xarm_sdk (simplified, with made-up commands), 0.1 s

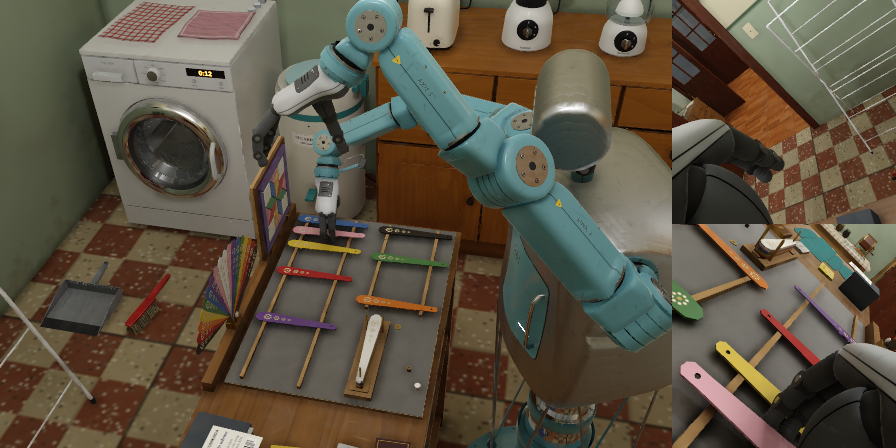R 457 -476 35, -1 4 -100, 33 94 3, 18, tips 15 30 124, 24 63 126, 7 64 125. L 534 51 636, 0 0 -100, -100 0 0, 96, tips 15 12 123, 21 -106 124, 4 -106 125. Base. Camera 574 944 1225, -7 -77 -63, -99 12 -4
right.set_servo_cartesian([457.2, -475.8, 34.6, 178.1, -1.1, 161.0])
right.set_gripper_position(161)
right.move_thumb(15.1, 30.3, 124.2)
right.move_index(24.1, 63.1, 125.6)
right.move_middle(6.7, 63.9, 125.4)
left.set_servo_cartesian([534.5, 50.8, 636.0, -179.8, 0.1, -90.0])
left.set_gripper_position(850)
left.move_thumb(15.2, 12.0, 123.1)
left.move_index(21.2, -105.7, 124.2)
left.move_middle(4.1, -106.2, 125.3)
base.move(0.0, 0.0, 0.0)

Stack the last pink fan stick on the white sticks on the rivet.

right.set_servo_cartesian([456.6, -469.8, 71.5, 178.1, -1.0, 157.2])
right.set_gripper_position(27)
right.move_thumb(15.3, 34.3, 122.9)
right.move_index(23.4, 59.7, 125.2)
right.move_middle(6.6, 61.0, 124.9)
left.set_servo_cartesian([534.1, 50.9, 636.2, -179.7, 0.0, -90.0])
base.move(-0.1, 0.0, 0.0)
